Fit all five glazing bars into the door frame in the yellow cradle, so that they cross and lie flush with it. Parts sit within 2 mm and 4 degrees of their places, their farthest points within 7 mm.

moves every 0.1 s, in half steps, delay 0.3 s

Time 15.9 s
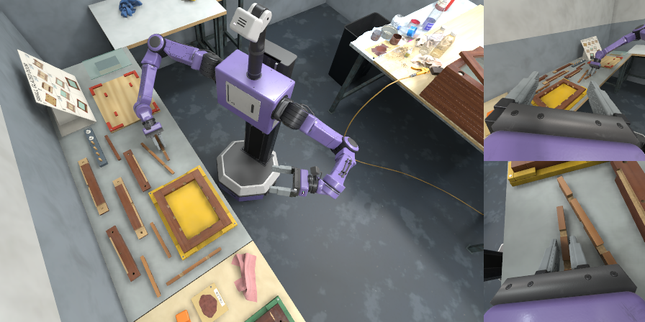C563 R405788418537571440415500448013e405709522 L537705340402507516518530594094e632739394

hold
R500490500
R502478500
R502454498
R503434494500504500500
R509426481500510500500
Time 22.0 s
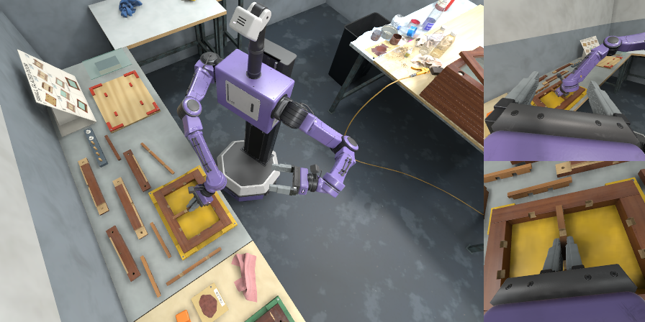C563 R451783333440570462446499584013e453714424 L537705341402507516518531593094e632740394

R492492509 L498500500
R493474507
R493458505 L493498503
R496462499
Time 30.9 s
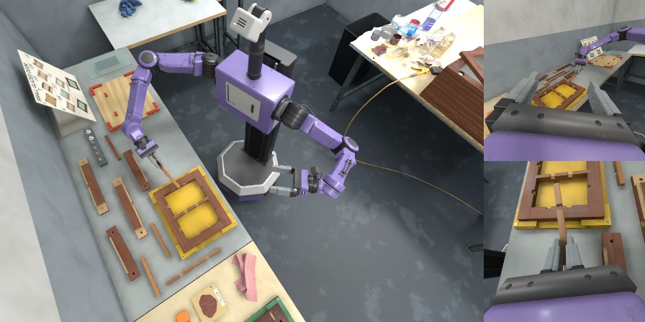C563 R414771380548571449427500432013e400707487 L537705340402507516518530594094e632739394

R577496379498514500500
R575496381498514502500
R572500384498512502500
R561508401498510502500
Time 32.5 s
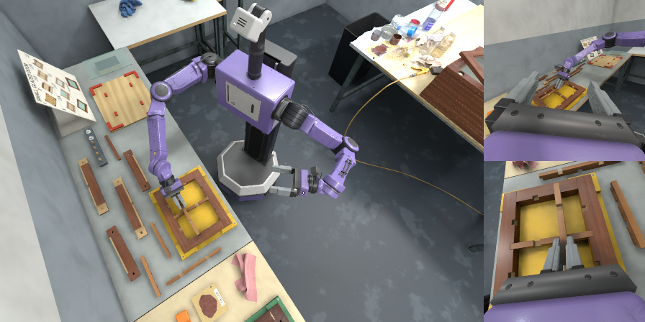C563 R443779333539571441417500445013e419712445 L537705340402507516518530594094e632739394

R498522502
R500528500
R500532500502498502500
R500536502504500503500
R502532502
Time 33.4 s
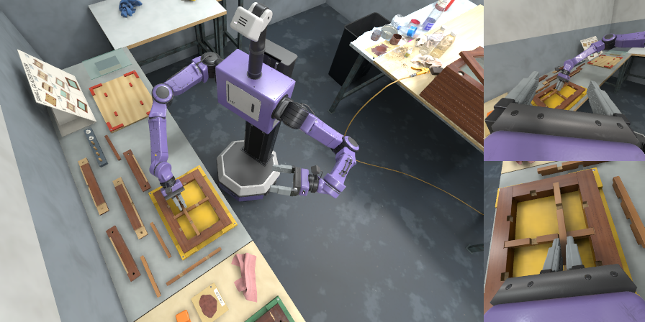C563 R443783333539571441417499444013e419715444 L538705341402507516518531594094e632739394

R526522516
hold
R518518511505496497500
hold
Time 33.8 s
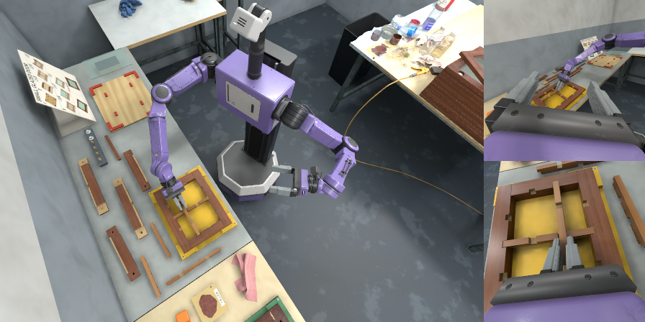C563 R443783334538571440417497444013e419714444 L537705340402507516518530594094e632739394

hold
hold
R509520506506500499500
R502522500506504499500
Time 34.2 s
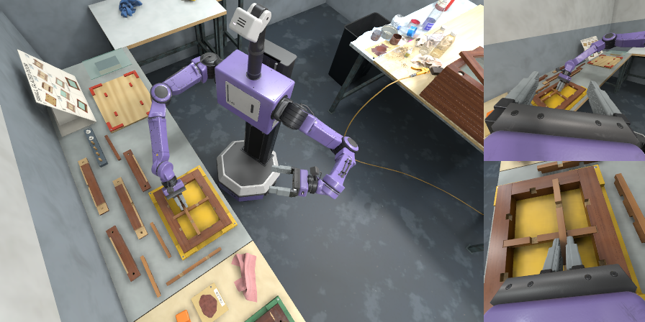C563 R444784334538571440417498445013e418714445 L537705340402507516518530594094e632739394

R495522495504506499500
R487520492504506499500
R484518489
R480518487
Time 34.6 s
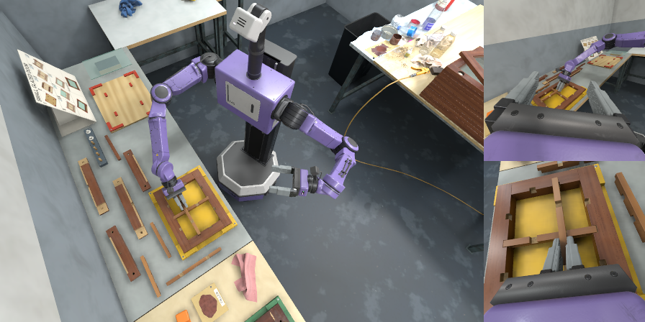C563 R444784334538571441417499445013e419714445 L537705340402507516518530594094e632739394

R480514487
hold
hold
hold
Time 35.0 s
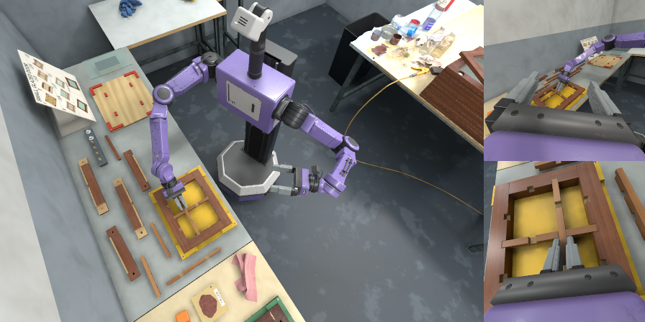C563 R444785334538572442416501446013e420716443 L538705341402507516517531594094e632739394

R493502495496502501511
R500494500496500501500
R506490503496498499500
R509484506
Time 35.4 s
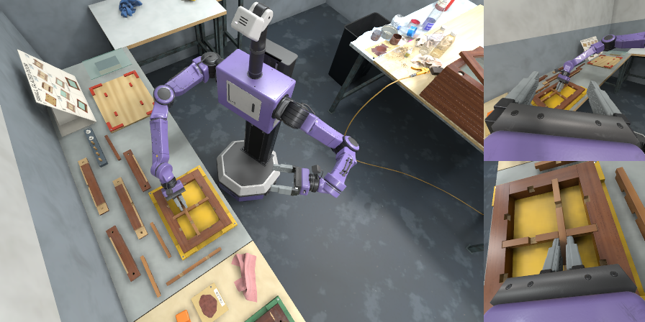C563 R444785334539572442416501446013e420716443 L538705341402507516517531594094e632739394

R505468505
R504454499
R512458476
R523476457500500500476
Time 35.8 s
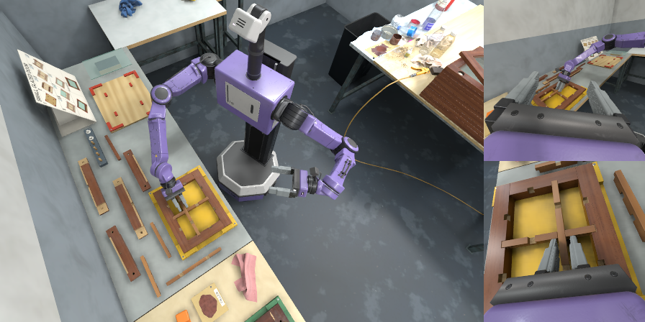C563 R444784334539571441416500445024e419715445 L537705340402507516518530594094e632739394

R525492460
R516504476
R505512493
R498522500
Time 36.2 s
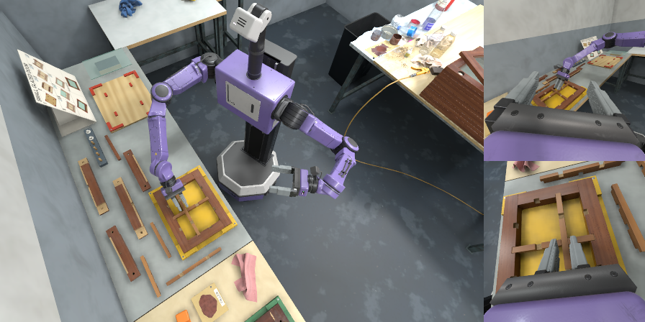C563 R446778331539571441417500445016e420712443 L537705340402507516518530594094e632739394

R498528502e504512499
R500530500e507512493
R500528500
R500530500
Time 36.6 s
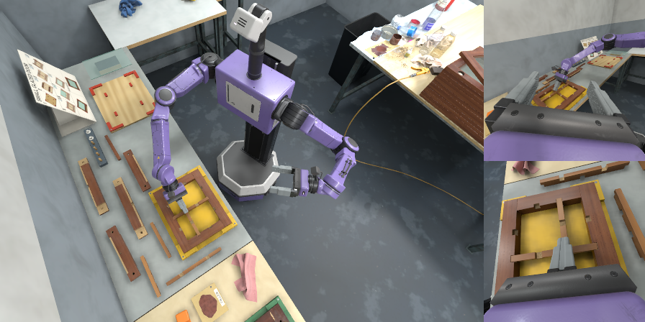C563 R448779328539571441417500445000e423714440 L537705340402507516518530594094e632739394

hold
hold
hold
hold
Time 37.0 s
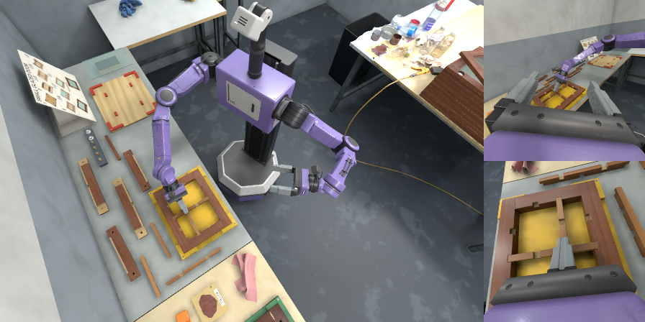C563 R448781328539570440416499445000e424715440 L538705341402507516518531594094e632739394

R500520500
R500506502
R496480501504502501500
R491452503504506501528
R481422507502516500500
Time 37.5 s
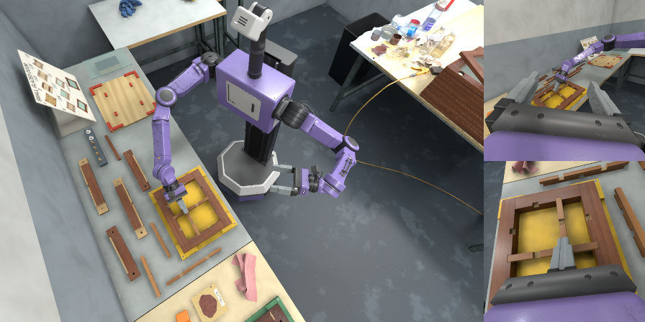C563 R448781328539569440416499445000e423716440 L538705341402507516518531594094e632739394

R469410513500524500500
R456414519500534500500
R444424521500542500500
R438430522500546500500
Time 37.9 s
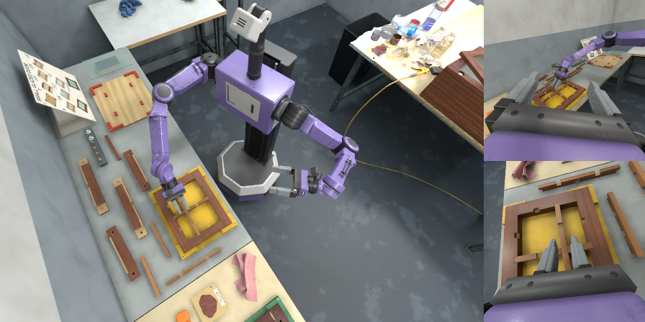C563 R446773328536571439414500450028e422710441 L537705340402507516518530594094e632739394

R435432524500548500500e524390526
R437432526500550500500
R435432526502550500500
R433432527502550500500
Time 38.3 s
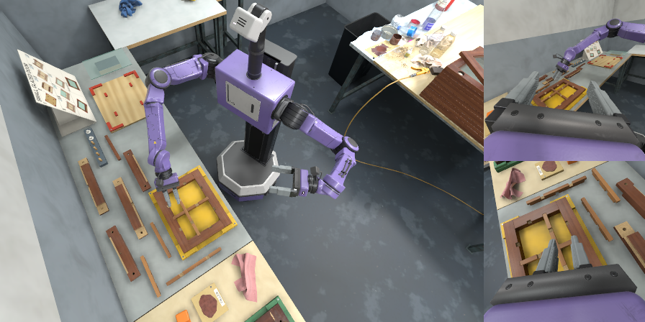C563 R436760332520570432404500471028e420694447 L537705340402507516518530594094e632739394

R433432527502550500500
R433432527500550500500
R433430527500550500500
R434432530500550500500
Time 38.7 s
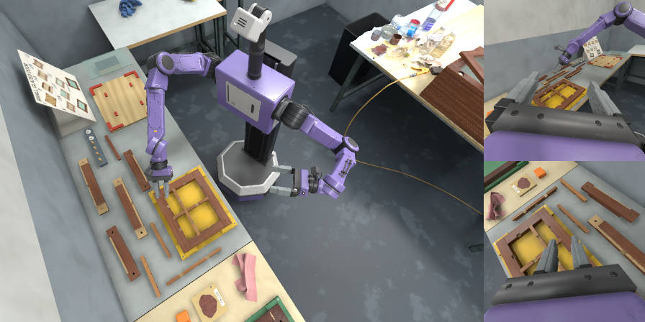C563 R425748336500571429400500500028e427676451 L537705340402507516518530594094e632739394

R434432530500550500500
R440438529500546500500
R447444524500542500500
R461458518500532500500
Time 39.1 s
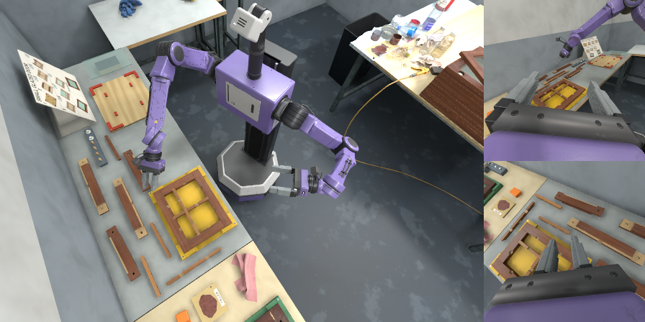C563 R414737341480571432404500529028e438664453 L537705340402507516518530594094e632739394

R472472511500522500500
R485486508
hold
hold
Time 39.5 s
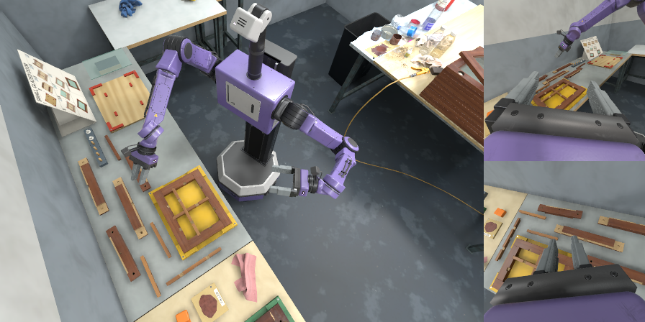C563 R406728345465570438413501550028e448658453 L537705340402507516518530594094e632739394

hold
hold
B500500503
B501500511
B503500524
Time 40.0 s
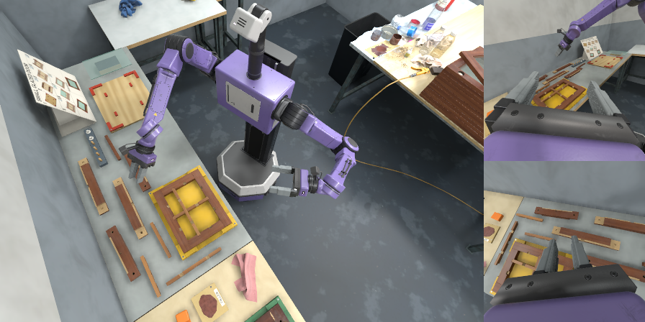C563 R404726345463570439415501552028e449658453 L537705340402507516518530594094e632739394

R502500498 B505500538
B506500550
R505500497 L504500499 B507500559
R504500499 L504500501 B508500567
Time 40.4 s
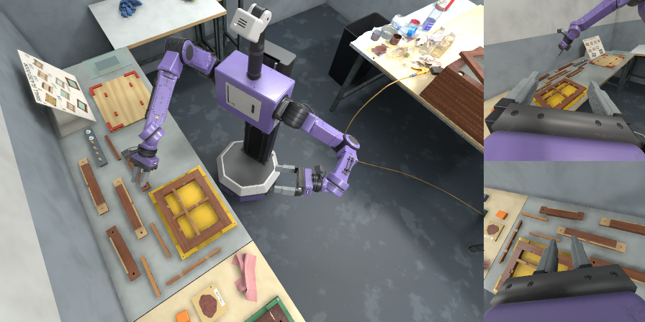C563 R409726339466570438412501548028e449658450 L542705340401507512513530594094e634739396

B509501573
L502500500 B510501577
R502500498 B510501579
B510501578
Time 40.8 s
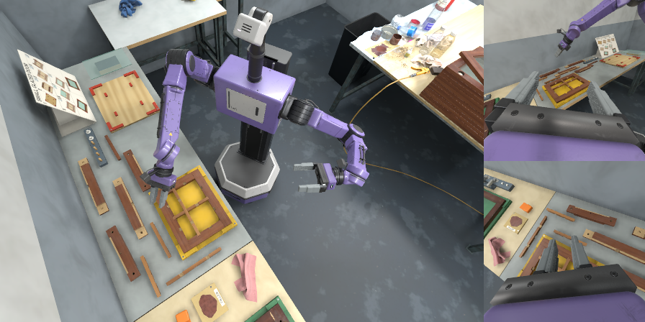C563 R434726317478570433405501532028e452658435 L564705341400507494496530595094e643740412

B509501576
B509501571
R498498502 B508501565
B507500556
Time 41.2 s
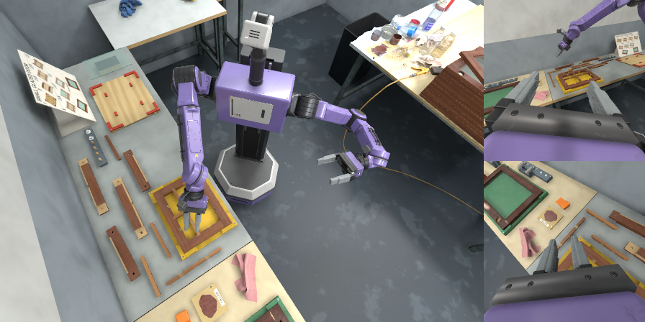C563 R470727294494571429400500509028e461658414 L591705349404507471475530592094e652740436

B506500546
R496500501 L496500499 B504500534
B502500522
R496500501
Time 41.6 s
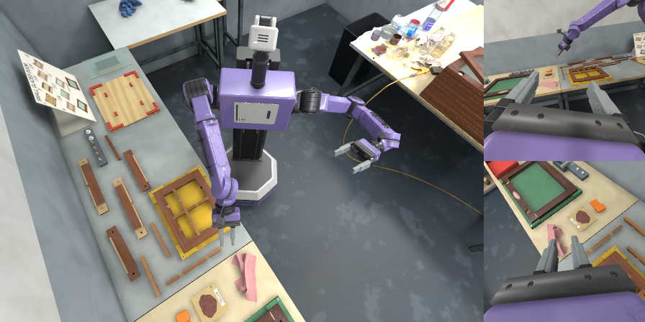C563 R501726284507571429400500491028e471658398 L611705359411507454458530586094e654740457

R494498501 L496498499
hold
hold
hold
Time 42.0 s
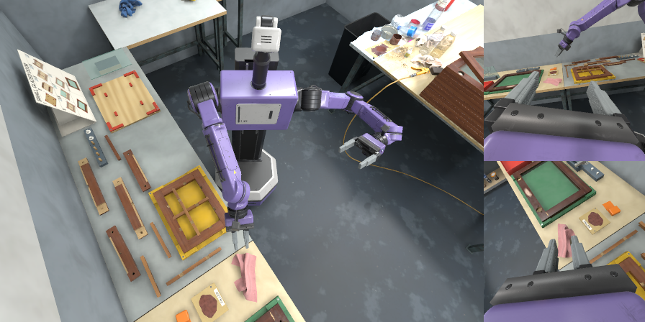C563 R510726282510570430401500486028e475658393 L616705363414507450454530583094e654740465

hold
hold
hold
R494506499500504500500
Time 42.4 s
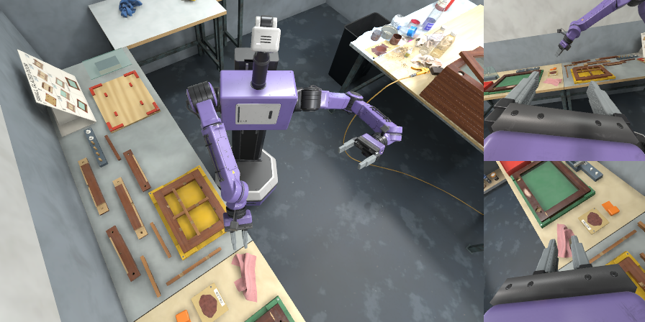C563 R510726282510570430401500486028e475658393 L615705362414507450454530583094e654739464

R488512498500510500500
R476526496500520500500
R464538494500528500500e536512494
R453550490500538500500e538520488
R443558488500544500500e539526482
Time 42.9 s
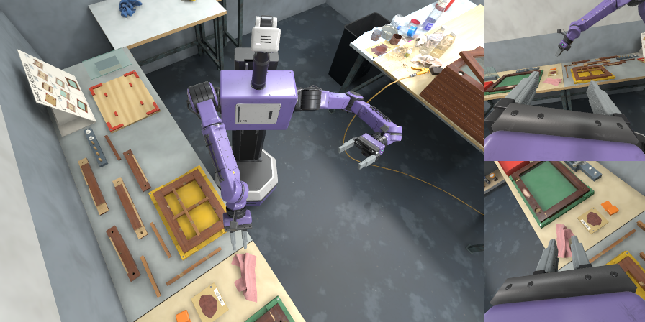C563 R509727282509570430401500488028e476658393 L615705362414507450454530583094e654739464

R439562490500548500500e538532478
R439564490500550500500e533538473
R440564492500550502500e524544467
R439564492500550502500e513548462
